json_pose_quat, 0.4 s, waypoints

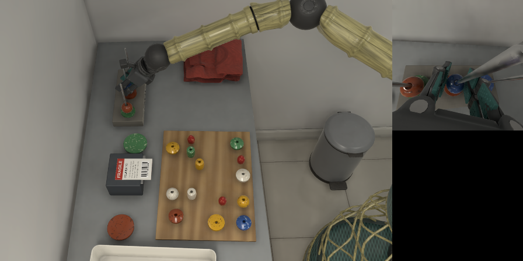R 1117 -288 90, 61 -6 -79, -10 -99 0, 38. Base. Camera 688 596 1234, 10 -54 -84, -98 -18 -1
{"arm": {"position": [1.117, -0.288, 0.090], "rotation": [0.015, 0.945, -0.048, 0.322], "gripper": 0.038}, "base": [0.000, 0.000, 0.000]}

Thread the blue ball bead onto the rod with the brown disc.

{"arm": {"position": [1.116, -0.288, 0.083], "rotation": [0.016, 0.944, -0.044, 0.326], "gripper": 0.033}, "base": [0.001, 0.000, 0.000]}
